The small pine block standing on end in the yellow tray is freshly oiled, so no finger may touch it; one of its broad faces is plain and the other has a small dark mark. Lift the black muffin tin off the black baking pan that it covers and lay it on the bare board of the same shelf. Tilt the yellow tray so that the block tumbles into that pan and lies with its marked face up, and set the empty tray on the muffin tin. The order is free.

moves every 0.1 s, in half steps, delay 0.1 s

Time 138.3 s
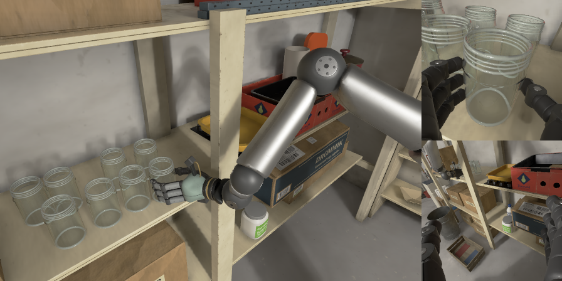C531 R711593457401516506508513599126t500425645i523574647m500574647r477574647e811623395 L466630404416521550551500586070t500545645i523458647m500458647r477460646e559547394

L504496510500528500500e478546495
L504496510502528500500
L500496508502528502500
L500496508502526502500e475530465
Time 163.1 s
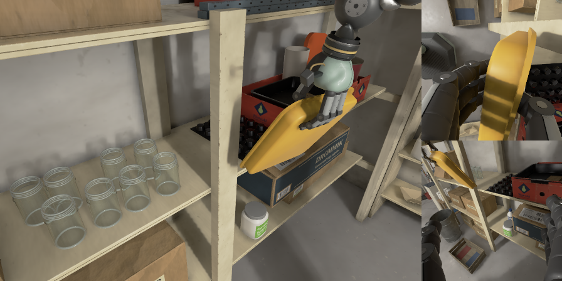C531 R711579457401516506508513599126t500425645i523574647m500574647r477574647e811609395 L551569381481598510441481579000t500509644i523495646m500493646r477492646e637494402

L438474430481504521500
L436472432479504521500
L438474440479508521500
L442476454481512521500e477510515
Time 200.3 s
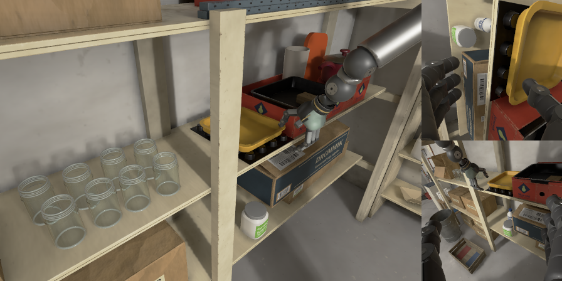C531 R711579457401516506508513599126t500425645i523574647m500574647r477574647e811609395 L566617447465585540445447564079t500549645i523452647m500453647r477452647e645503413

hold
hold
hold
hold
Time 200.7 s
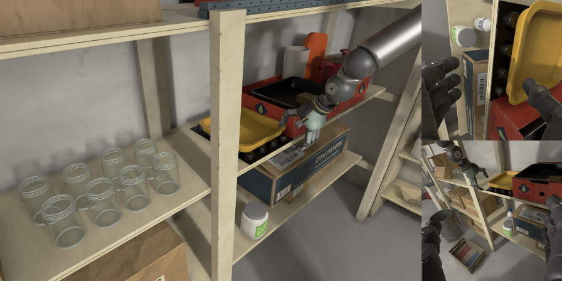C531 R711579457401516506508513599126t500425645i523574647m500574647r477574647e811609395 L566617447465585540445447564079t500549645i523452647m500453647r477452647e645503413

done
